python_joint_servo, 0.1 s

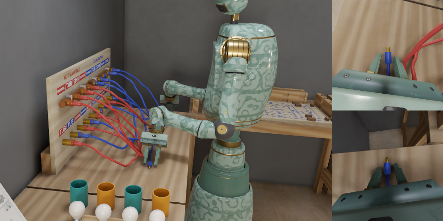R joints 0 6 -14 109 20 -130 136, 351 -295 818, 10 -49 -86, -99 -15 -2, 35. L joints 3 18 -15 103 26 -130 143, 360 380 818, 5 62 -78, 100 -9 0, 34. Torso joints 395. Base. Camera 215 1594 1460, 7 -95 -32, -99 -10 6
right.servo_j([0.004, 0.099, -0.240, 1.894, 0.356, -2.264, 2.378])
right.gripper.move(0.035)
left.servo_j([0.061, 0.323, -0.265, 1.797, 0.457, -2.271, 2.504])
left.gripper.move(0.034)
torso.move(0.395)
base.move(0.000, 0.000, 0.000)

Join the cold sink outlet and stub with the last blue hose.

right.servo_j([0.003, 0.101, -0.240, 1.894, 0.356, -2.261, 2.378])
left.servo_j([0.058, 0.325, -0.267, 1.796, 0.455, -2.263, 2.504])
